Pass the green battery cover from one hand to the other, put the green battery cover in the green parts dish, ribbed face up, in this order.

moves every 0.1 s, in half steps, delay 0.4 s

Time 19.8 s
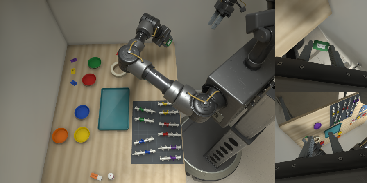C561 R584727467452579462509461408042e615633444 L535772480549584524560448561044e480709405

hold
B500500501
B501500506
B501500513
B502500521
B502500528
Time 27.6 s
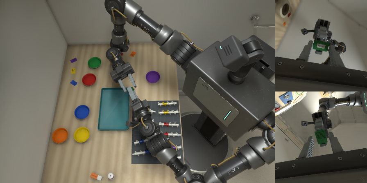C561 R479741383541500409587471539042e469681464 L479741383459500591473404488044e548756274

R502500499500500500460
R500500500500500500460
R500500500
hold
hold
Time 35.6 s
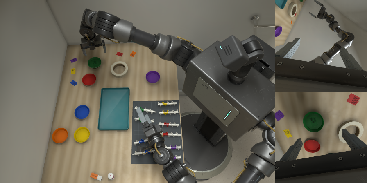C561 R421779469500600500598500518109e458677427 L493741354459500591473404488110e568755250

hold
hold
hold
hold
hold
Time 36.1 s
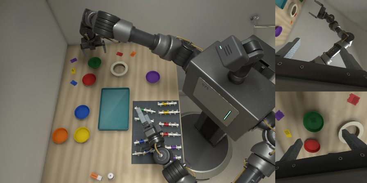C561 R421779469500600500598500518109e458677427 L493741354459500591473404488110e568755250

done
